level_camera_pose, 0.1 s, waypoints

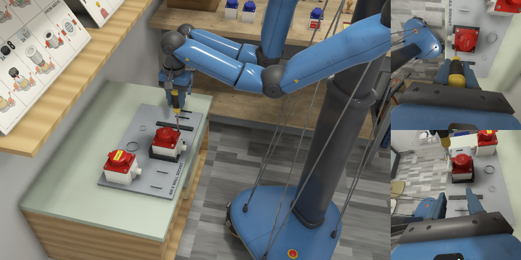R -59 861 1105, -8 64 -76, -99 0 11, 47. L -70 797 962, 0 100 0, -94 0 34, 30. Base. Camera 1025, -1 69 72, 100 1 0
R485715526492564424401500511047 L482699490500600500406500534030 B500500500

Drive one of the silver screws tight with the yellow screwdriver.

R485715526492564423401500510047 L482700491500600500442500581000
